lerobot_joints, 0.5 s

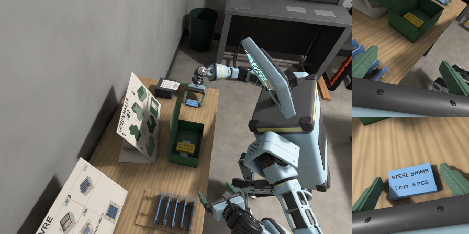R joints 100 34 -63 79 -62 71 -65, 580 -78 866, -13 81 -57, 99 16 0, 101. L joints -41 47 104 120 -40 81 -49, 260 483 1033, 61 -60 -53, -70 -71 0, 110. Torso joints 315. Base. Camera 270 843 1833, 27 -59 -76, -90 -44 2
{"right_j1.pos": 100.2, "right_j2.pos": 34.3, "right_j3.pos": -63.5, "right_j4.pos": 79.4, "right_j5.pos": -62.2, "right_j6.pos": 71.3, "right_j7.pos": -64.9, "right_grip.pos": 92, "left_j1.pos": -40.9, "left_j2.pos": 46.6, "left_j3.pos": 104.2, "left_j4.pos": 120.3, "left_j5.pos": -39.6, "left_j6.pos": 81.2, "left_j7.pos": -49.4, "left_grip.pos": 100, "t1.pos": 314.6, "forward.pos": 0.0, "left.pos": 0.0, "turn_left.pos": 0.0}

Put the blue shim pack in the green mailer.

{"right_j1.pos": 100.2, "right_j2.pos": 34.4, "right_j3.pos": -63.4, "right_j4.pos": 79.4, "right_j5.pos": -62.2, "right_j6.pos": 71.3, "right_j7.pos": -64.9, "right_grip.pos": 58, "left_j1.pos": -40.9, "left_j2.pos": 46.6, "left_j3.pos": 104.2, "left_j4.pos": 120.3, "left_j5.pos": -39.6, "left_j6.pos": 81.2, "left_j7.pos": -49.4, "left_grip.pos": 100, "t1.pos": 314.6, "forward.pos": 0.0, "left.pos": 0.1, "turn_left.pos": 0.0}
